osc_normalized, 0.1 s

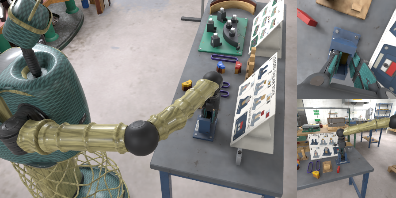R 726 259 88, 0 0 -100, 100 4 0, 30. Camera 878 -756 1230, -29 65 -70, 94 34 -8

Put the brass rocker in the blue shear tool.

[0.002, -0.005, -0.026, 0.000, 0.000, 0.000, 0.50]
